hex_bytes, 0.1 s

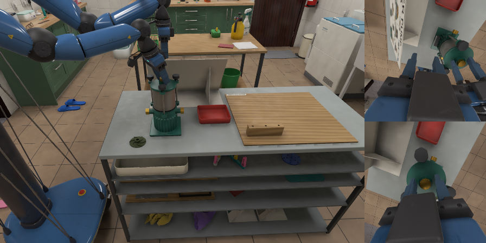R -87 417 878, 29 94 20, 56 0 -83, 49. L -85 360 1019, 0 100 -1, 14 -1 -99, 43. Base. Camera 682, -1 59 80, 100 1 0

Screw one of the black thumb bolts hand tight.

81E80079D8008008007BE8008008008008008008AF800800800
